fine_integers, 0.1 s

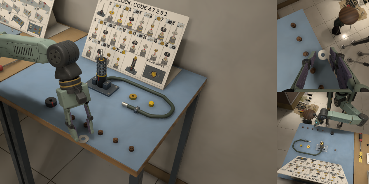R 542 -217 35, -16 -37 -91, -90 44 -2, 41. Base. Camera 80 -643 679, 70 37 -61, 52 -85 8
54165,-21671,3549,14665,-23642,3377,4124,0,0,0

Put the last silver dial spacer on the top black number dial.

54113,-21541,3549,16625,-20796,5126,4127,11,15,2
